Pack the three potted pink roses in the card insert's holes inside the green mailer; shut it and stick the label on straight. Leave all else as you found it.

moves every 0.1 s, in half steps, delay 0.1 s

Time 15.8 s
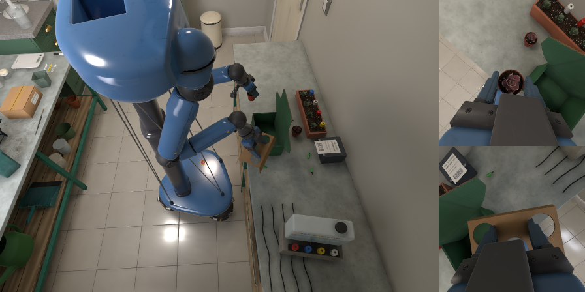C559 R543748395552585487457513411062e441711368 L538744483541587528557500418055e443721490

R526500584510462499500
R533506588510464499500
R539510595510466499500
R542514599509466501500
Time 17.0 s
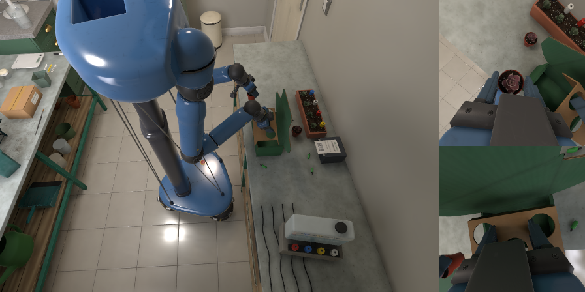C559 R558752433549584524503526403062e464719376 L538744483541587528556500417055e443721490

hold
R517502499500498500500
R533506500
R538518501
R533530500
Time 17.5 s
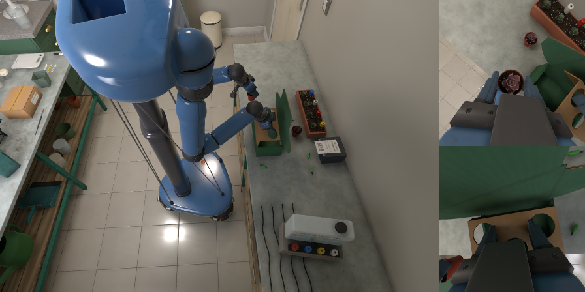C559 R562752433549584524504526403062e466720378 L538744483541587528557500417055e443721490

R520544499
R506560499
R500568500500498500500
R500564500497498501500
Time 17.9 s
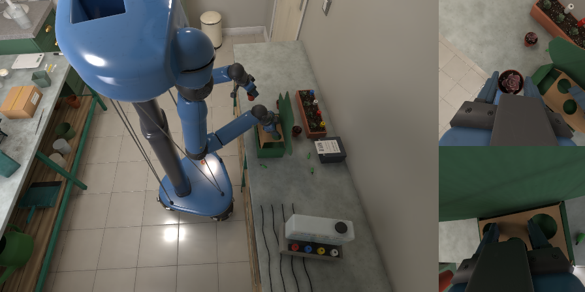C559 R566762434549584524504525403059e468720380 L538744483541587528557500417055e442721490

R499542502493500500500
R499516502
hold
hold
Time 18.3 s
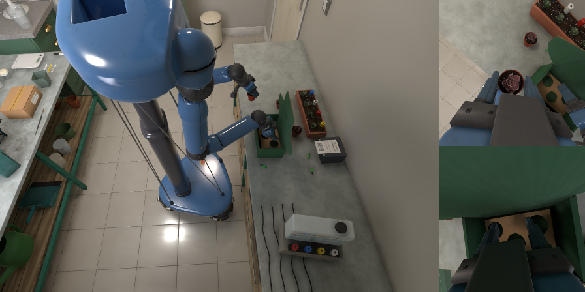C559 R566771434549585521504522402059e469720380 L538744483541587528557500417055e443721490

R487478494 L520502492500494500500
R476458489500498500518 L543506482500486500500
R472450489502492497500 L560508475500480500500
R475452491503486495500 L568508473500478500500
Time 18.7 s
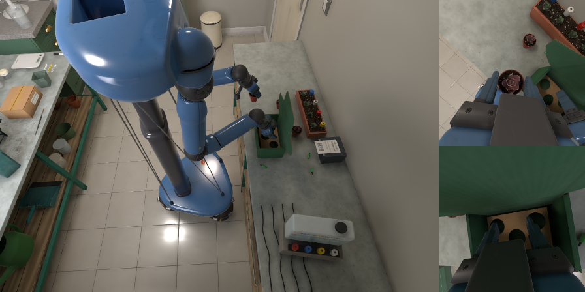C559 R564767433549585521505522402059e466720379 L542744481540587530561500421055e448721488

R482462495504478491500 L562506474500480500500
R488472500506470487500 L548506479500484500500
R491476503506466487500 L529504488500490500500
R492476505504464486500 L513500494
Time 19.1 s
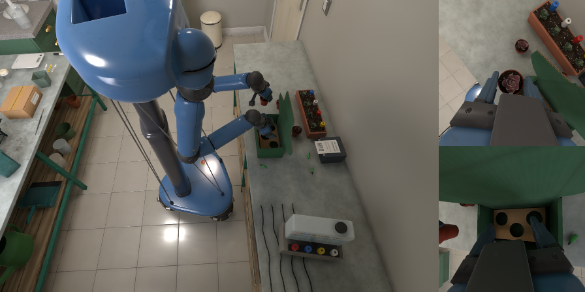C559 R559758431550580532522524406077e459718376 L556746475534587536572500431055e464719482

R491478506504464486500 L503500499
R491478506504464486500
R491480503503464488500
R490482501502466489500
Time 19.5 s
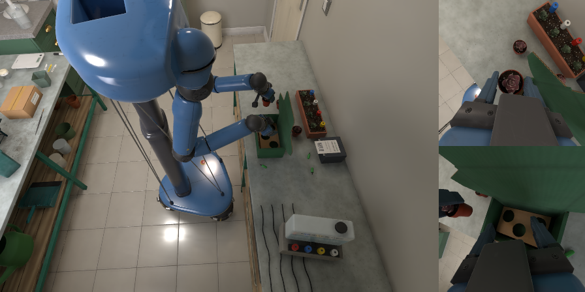C559 R558753433547574549550523416077e455717378 L558747475534587537573500432055e466718481

R490486501501470491500
R492488502501476491500
R494492501501484496500
R497496501501492498500
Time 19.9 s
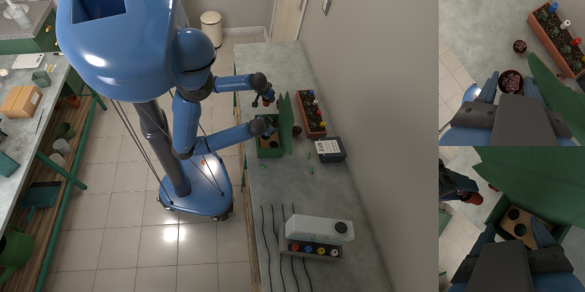C559 R555750433540570560569520431077e454718380 L558747475534587537573500432055e466718481

hold
hold
hold
B499503494
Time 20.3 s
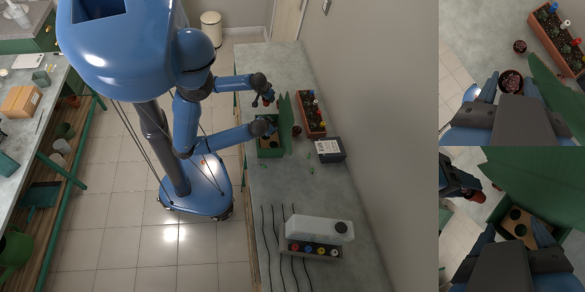C559 R555749433538569561572520433077e455718381 L558747475534587537573500432055e466718481

B498508484
B497515473
B495520463
B494526453
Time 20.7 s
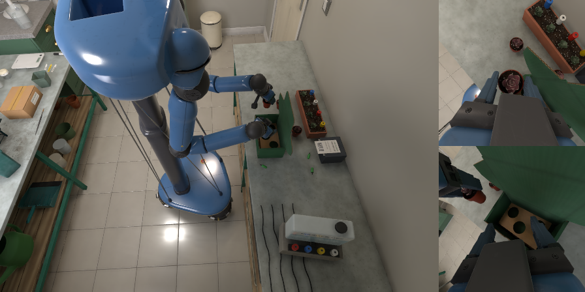C559 R553749430542569559567520429077e451718383 L558747471536587535569500428055e467718483

B494530444
L499498502 B493534437
B493536432
B493539428
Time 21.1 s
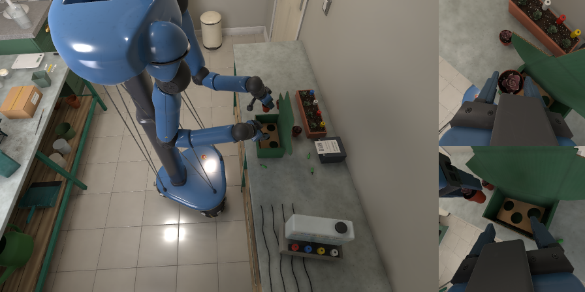C559 R544749423552569550554520418077e436718395 L557747463542587527555500416055e469718490

B493540425
B492540424
B492540424
B492539427
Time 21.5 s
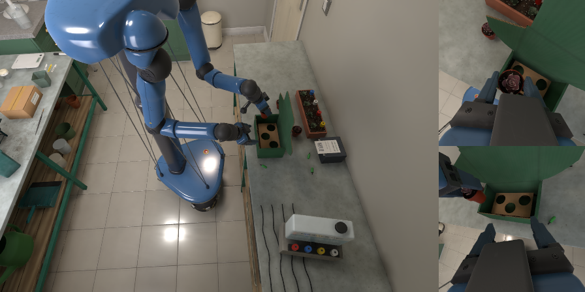C559 R532749416562569537533520408077e420718413 L553747452547587517534500406055e474718498

B493537431
B494534437
B494530444
B494525452
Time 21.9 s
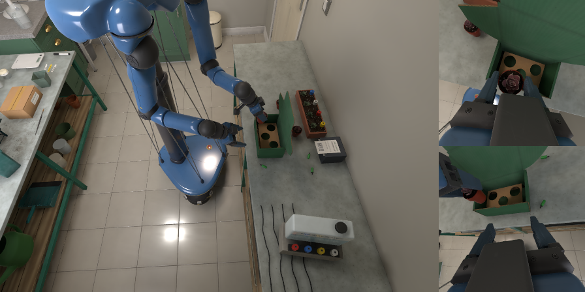C559 R519749413569569523513519403077e410718434 L548746444549587507514500401055e480718506

B495520461
B497515471
B498509482
hold
